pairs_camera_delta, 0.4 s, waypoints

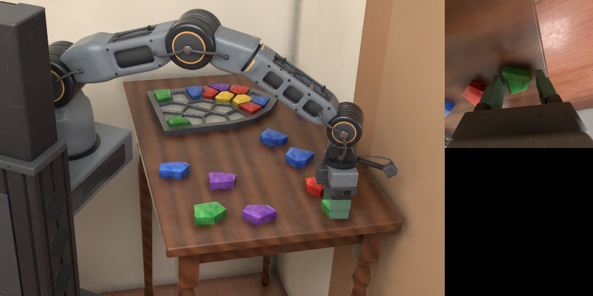R 238 116 1550, -2 87 50, 4 50 -87, 59. Base. Camera 1680, 3 -86 -50

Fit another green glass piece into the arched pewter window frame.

position x=+0 y=+0 z=+0 rotation rx=+0.0 ry=-0.2 rz=-0.3 grip=-22 | base forward=+0 left=+0 turn_left=+0.0
